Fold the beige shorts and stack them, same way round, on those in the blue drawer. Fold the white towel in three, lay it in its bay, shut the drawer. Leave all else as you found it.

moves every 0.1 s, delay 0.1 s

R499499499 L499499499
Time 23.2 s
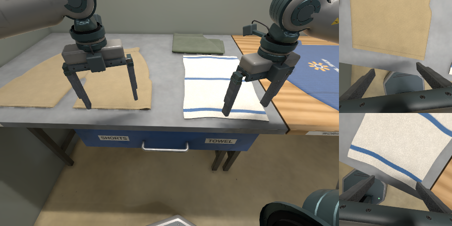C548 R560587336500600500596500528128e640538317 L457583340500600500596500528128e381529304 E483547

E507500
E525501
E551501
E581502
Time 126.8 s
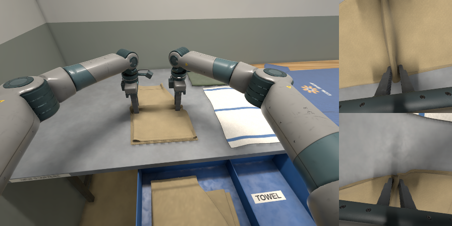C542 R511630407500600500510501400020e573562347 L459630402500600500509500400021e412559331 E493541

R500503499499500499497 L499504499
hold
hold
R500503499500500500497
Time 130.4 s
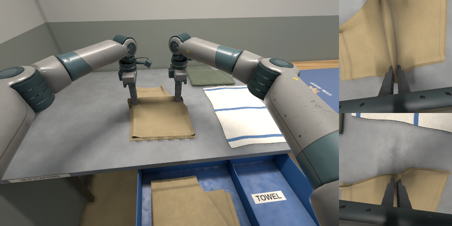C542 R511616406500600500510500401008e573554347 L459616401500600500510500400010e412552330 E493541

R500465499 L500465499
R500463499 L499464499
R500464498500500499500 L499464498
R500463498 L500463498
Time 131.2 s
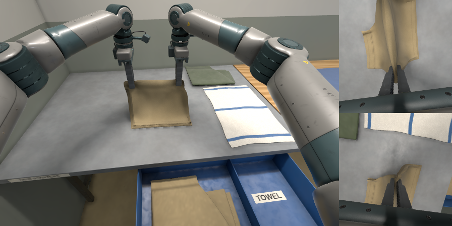C542 R511593406500600500510500401008e570541346 L459593401500600500510500400010e414538330 E493541

R500466498 L500465498
R500467498 L500467498e513481499
R500469498 L500468498e513481499
R500471499e489480496 L499471499
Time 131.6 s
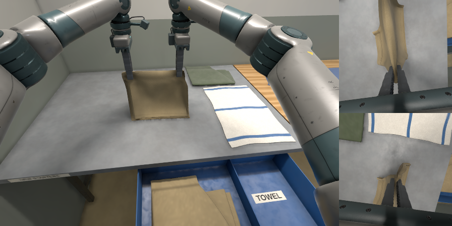C542 R511582406500600500510500401008e568535345 L459582401500600500510500400010e417532329 E493541

R500473499e488478496 L499473499
R500476499e488481496 L500476498
R500477499 L500478498
R500481498 L500481498
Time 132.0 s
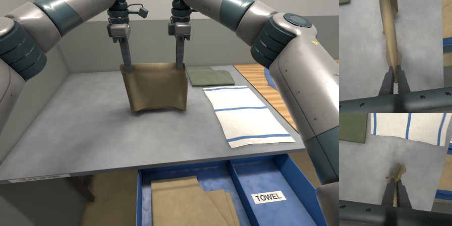C542 R511574406500600500510500400008e565528344 L459573401500600500510500400010e420527328 E493541

R501484498 L500484498
R501488498 L500488498
L500491498
R500495498
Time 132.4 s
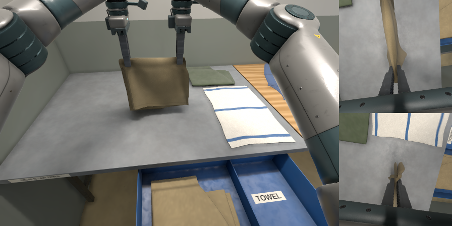C542 R511568406500600500510500401008e564525343 L459568401500600500510500400010e422525328 E493541

hold
hold
hold
hold
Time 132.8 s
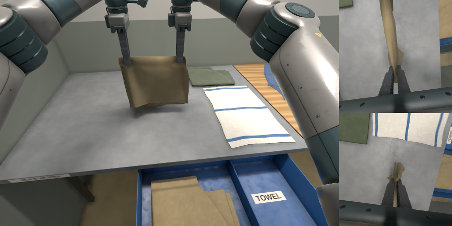C542 R511567406500600500510500401008e563524343 L459567401500600500510500400010e422524328 E493541

hold
hold
R501499498 L499499497
hold
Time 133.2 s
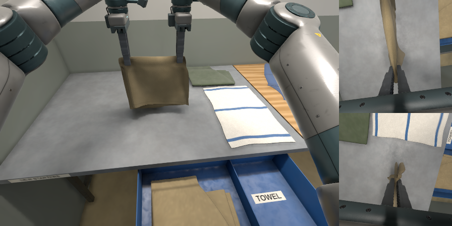C542 R511567406500600500510500401008e563524343 L459567401500600500510500400010e422524328 E493541

hold
hold
hold
hold
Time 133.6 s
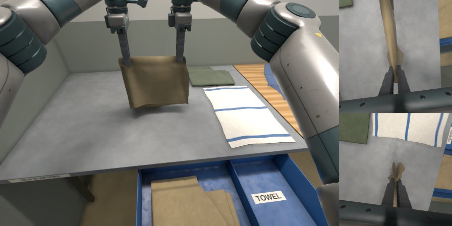C542 R511567406500600500510500401008e564524343 L459567401500600500510500400010e422524328 E493541

hold
hold
hold
hold
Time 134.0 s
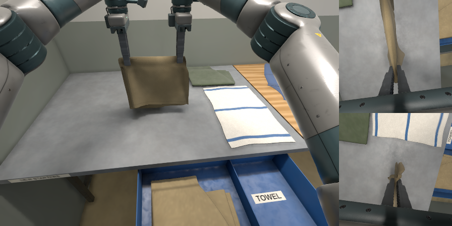C542 R511567406500600500510500401008e564524343 L459567401500600500510500400010e422524328 E493541

hold
hold
hold
hold
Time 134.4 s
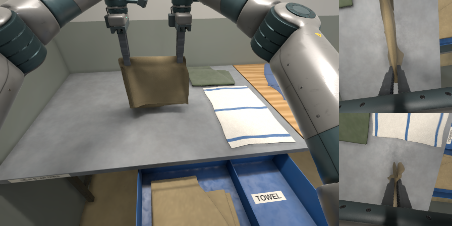C542 R511567406500600500510500401008e564524343 L459567401500600500510500400010e422524328 E493541

hold
hold
hold
hold
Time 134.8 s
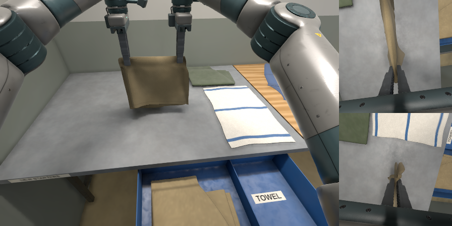C542 R511567406500600500510500401008e564524343 L459567401500600500510500400010e422524328 E493541

hold
hold
hold
hold
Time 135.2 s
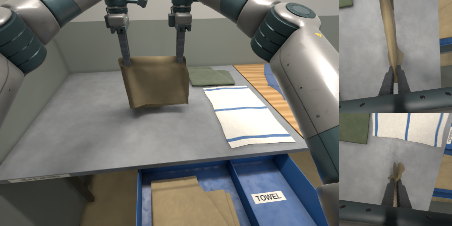C542 R511567406500600500510500401008e564524343 L459567401500600500510500400010e422524328 E493541

hold
hold
hold
hold
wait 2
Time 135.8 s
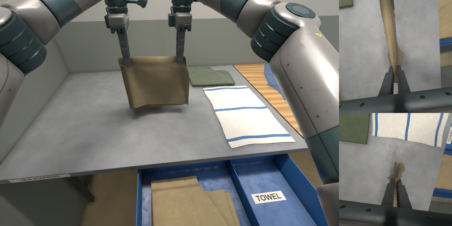C542 R511567406500600500510500401008e564524343 L459567401500600500510500400010e422524328 E493541

hold
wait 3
B498500500
B492498500
B483496500
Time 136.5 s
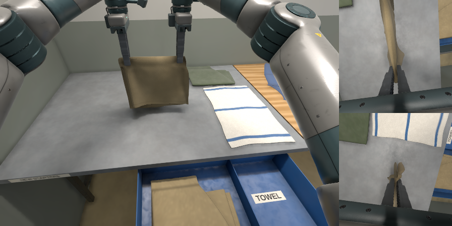C542 R511568406500600500510500401008e564524343 L459567401500600500510500400010e422524328 E493541

B472493501
B462491501
B454489501
B447487501
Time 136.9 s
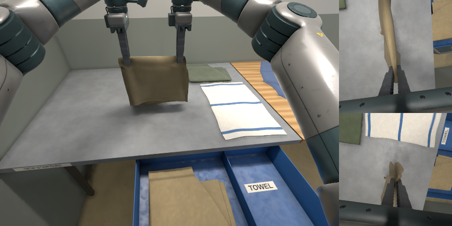C542 R512567406500600500510500401008e564524345 L459567400500600500510500400010e421524329 E493541

L500499499 B441486501
B436485501
B434484501
B433484501
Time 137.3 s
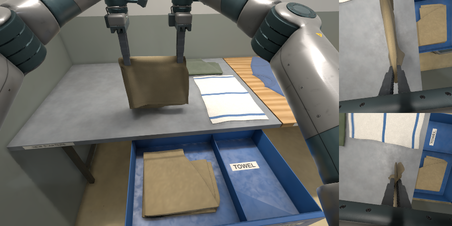C542 R512567406500600500510500401008e563524346 L459567401500600500510500400010e421524331 E493541

B434484501
B437485501
B442486501
B447488500
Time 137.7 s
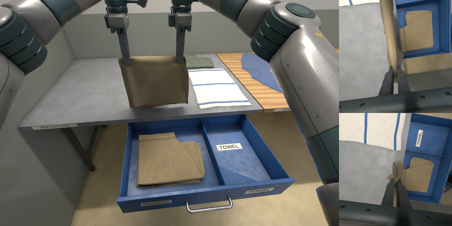C542 R511567406500600500510500401008e562524347 L459567401500600500510500400010e421524332 E493541

B454489501
B463491501
B473493500
B483496500
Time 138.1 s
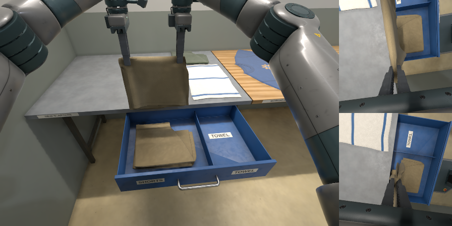C542 R511567407500600500510500401008e563524346 L459567402500600500510500400010e422524330 E493541

B492498500
hold
hold
hold
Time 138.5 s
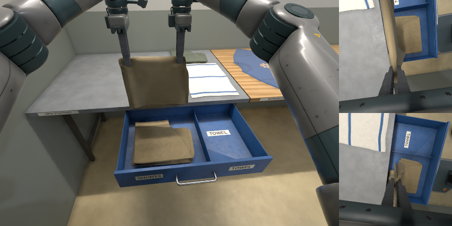C542 R511568407500600500510500401008e563524343 L459568402500600500510500400010e423524328 E493541

hold
R501498497 L500498497
R500499498 L500499498
hold
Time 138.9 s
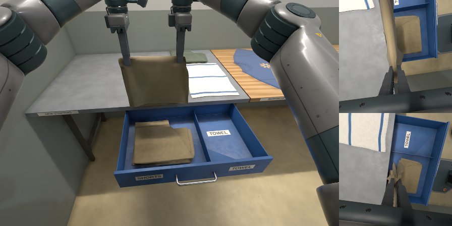C542 R511567406500600500510500401008e564524343 L459567401500600500510500400010e422524328 E493541

hold
hold
hold
hold
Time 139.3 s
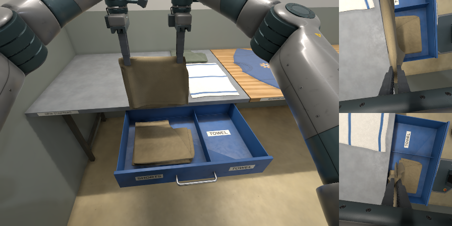C542 R511567406500600500510500401008e564524343 L459567401500600500510500400010e422524328 E493541

hold
hold
hold
hold
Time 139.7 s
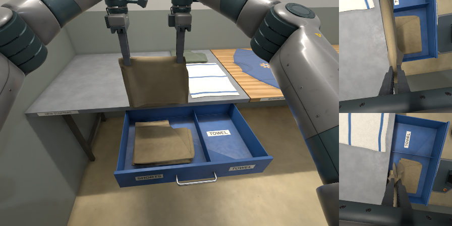C542 R511567406500600500510500401008e564524343 L459567401500600500510500400010e422524328 E493541

hold
hold
hold
hold
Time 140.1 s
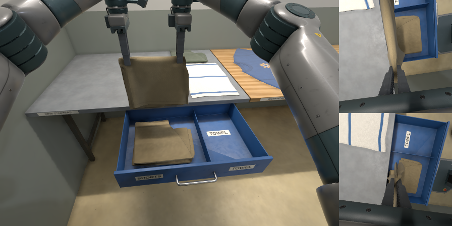C542 R511567406500600500510500401008e564524343 L459567401500600500510500400010e422524328 E493541

hold
hold
hold
hold
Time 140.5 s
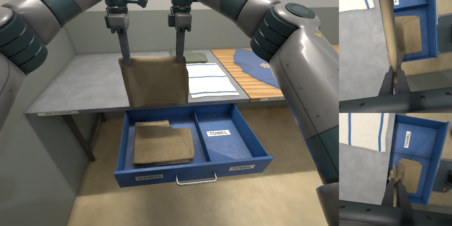C542 R511567406500600500510500401008e564524343 L459567401500600500510500400010e422524328 E493541

hold
hold
hold
hold
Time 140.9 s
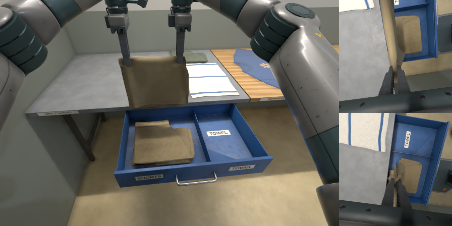C542 R511567406500600500510500401008e564524343 L459567401500600500510500400010e422524328 E493541

hold
hold
hold
hold
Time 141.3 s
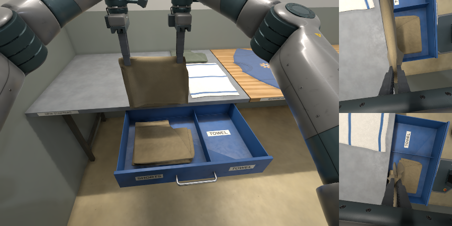C542 R511567406500600500510500401008e564524343 L459567401500600500510500400010e422524328 E493541

hold
hold
hold
hold
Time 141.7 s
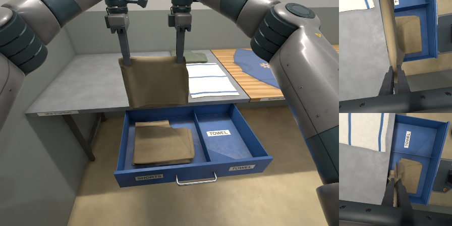C542 R511567406500600500510500401008e564524343 L459567401500600500510500400010e422524328 E493541

hold
hold
hold
hold
hold
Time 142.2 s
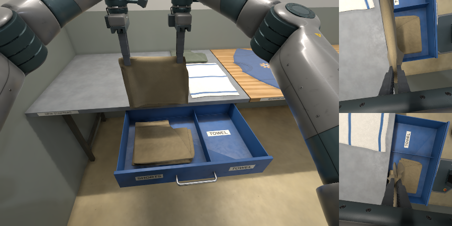C542 R511567406500600500510500401008e564524343 L459567401500600500510500400010e422524328 E493541

hold
hold
hold
hold
hold
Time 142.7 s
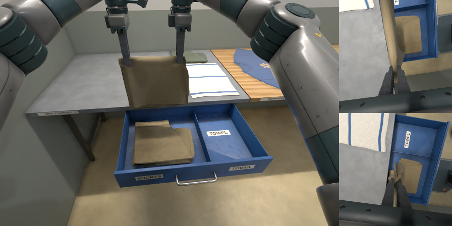C542 R511567406500600500510500401008e564524343 L459567401500600500510500400010e422524328 E493541

hold
hold
hold
hold
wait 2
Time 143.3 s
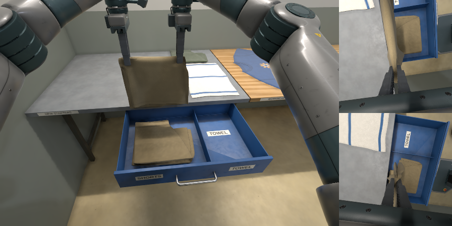C542 R511567406500600500510500401008e564524343 L459567401500600500510500400010e422524328 E493541

hold
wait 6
R501500497 L500500497
R502501496e500499500 L501501496
R503503495e504498499 L502504494
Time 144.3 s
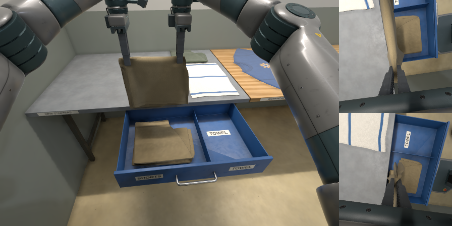C542 R511568406500600500510500401008e564524343 L459567401500600500510500400010e422524328 E493541

R504505493e507498499 L503505493
R504508492 L504508491
R504510491 L504509491
R505511491 L504511491
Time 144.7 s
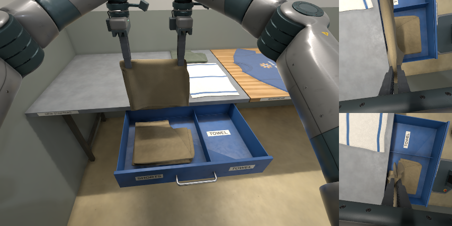C542 R512570404500600500510500401008e567523343 L460570399500600500510500400010e420525328 E493541

R505512492 L504512491
R504512493 L503513492
R503512495 L502513494
R502512496 L501513496
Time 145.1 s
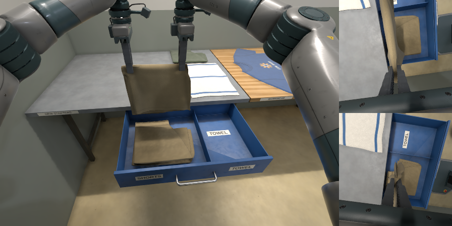C542 R514574402500600500510500401008e572526343 L462574397500600500510500400010e416528328 E493541

R501513497 L500513497
R500514498 L500514498
R500515499 L500515499
R500516499 L500515499
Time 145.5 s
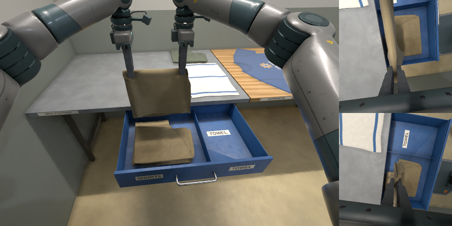C542 R514579402500600500510500401008e574528343 L462579397500600500510500400010e415531328 E493541

R500516499 L499516499
R500516499 L499516499
R500516499 L499516499
R500516500 L500515499
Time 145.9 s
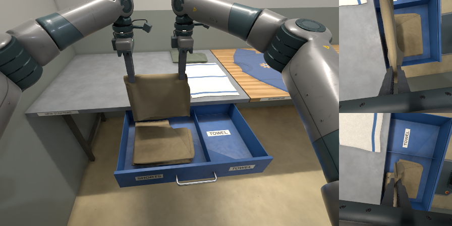C542 R514585402500600500510500401008e575531344 L462585397500600500510500400010e414535329 E493541

R500515500 L500515499
R500514501 L500515500e501508501
R500514501 L499515502
R500515503 L499514503
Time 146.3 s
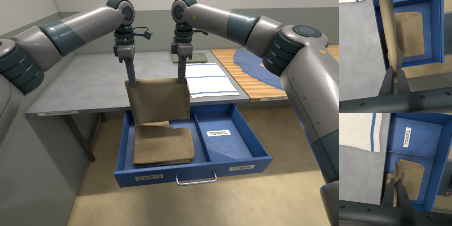C542 R514590403500600500510500400008e575534344 L462591397500600500510500400010e413538329 E493541

R499515504 L499515504
R499515506 L499515506
R499514507 L499515507
R500514507 L499514507
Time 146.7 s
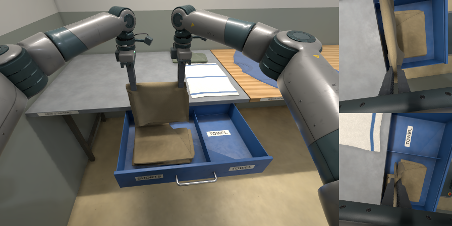C542 R514596404500600500510500401008e575537345 L462596399500600500509500400010e413540330 E493541

R500513507 L498512507
R499511507 L498511506
R499509506 L498509506
R499507504 L499507504
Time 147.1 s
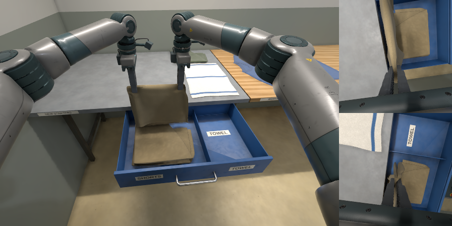C542 R513600407500600500510500401008e573540346 L461601402500600500510500400010e415543330 E493541

R500505502 L500504503
R500502501
hold
hold
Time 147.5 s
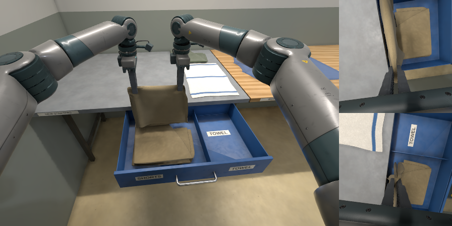C542 R513602408500600500510500400008e572542346 L461602403500600500510500400010e417544331 E493541

hold
hold
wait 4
R500499500502500500500 L499499500502500500500
R500500501504500501500 L499500501505500501500
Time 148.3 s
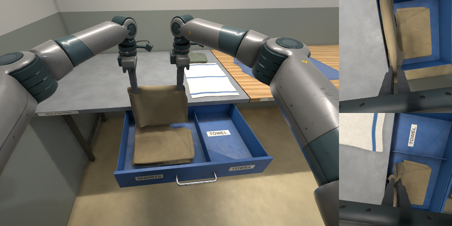C542 R513602409500600500510500401008e571542346 L461602403500600500510500400010e417545331 E493541

R500501504508500501500 L499502503508500501500
R500503506511500501500 L499503505510500501500
R499504507513500501500 L499504507512500501500
R499505507513500501500 L499505507513500501500e484503496
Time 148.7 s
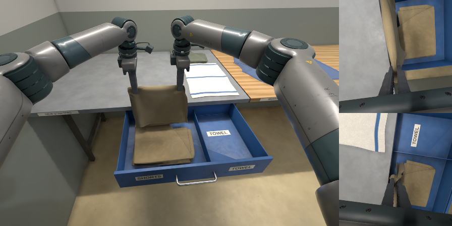C542 R513603410499600507510507401008e575542346 L461603405499600507510507401010e413545330 E493541

R499506506512500501500 L499506506513500501497e483503495
R500506505511500501500 L498506505511500501500
R500507502508500501500 L499507502508500501500
R500508499506500501505 L499508499506500501500
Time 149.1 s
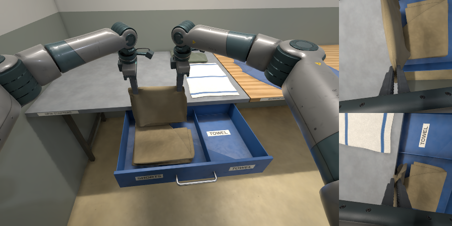C542 R513605413498598521510521403008e580543345 L461605407498598521509521403009e407545328 E493541

R501509495504500501500 L501509495504500500500
R501509492503500501500 L501509492503500500500
R501508489503500500500 L501508489503500500500
R502507486503500500500 L501508485
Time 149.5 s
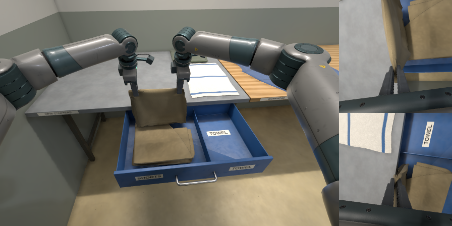C542 R513609412497596527510527404008e584544344 L461608407497596527509527404009e403547327 E493541

R502506482 L501507481502500500500
R502505477502500500500 L501506478502500500500
R503506475502500500500 L502506476502500500500
R503507475e513500496 L503507475502500500500
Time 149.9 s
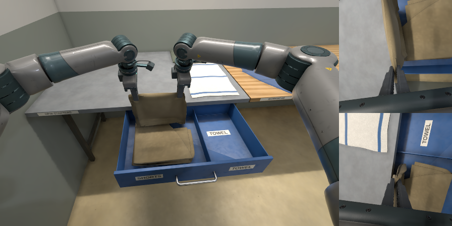C542 R513611407497596529510530405008e589546343 L461611402497596529509530405009e399549326 E493541

R503509476501500500500e513503496 L502509475
R503511477502500500500e511506497 L502511476502500501500
R502514477e511509497 L502514477
R502517478502500500500e511511497 L502517478502500500500
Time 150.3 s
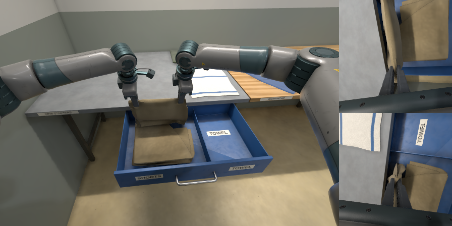C542 R514614399497595532510532406008e593546342 L462614394497595532509532406009e394551324 E493541

R503519478e510509497 L503519478502500500500
R503520477502500500500e510511497 L502520478
R503521476502500500500 L502521476502500500500
R503521476502500500500 L502522475502500500500
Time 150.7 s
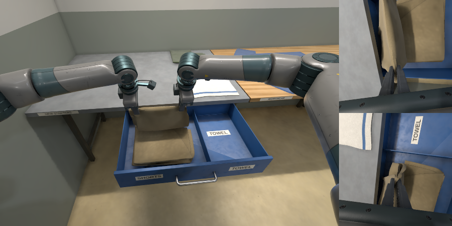C542 R515621392497594534510534406008e597549341 L463620387497594534509534406009e391554322 E493541

R503523475502500500500 L503523474502500500500
R503524474502500500500 L503524474502500500500e496514497
R503525473502500500500 L502525474e496512497
R503525473 L502525474501500501500e496514497
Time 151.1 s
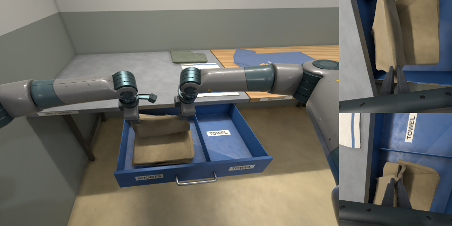C542 R516628385497593536510536407008e600554340 L464628379497593536509536407009e388559321 E493541

R503525473501500500500 L502525473e497518497
R503526473 L503525472e497518497
R503525473 L503525472500500500500
R503525473 L503525472
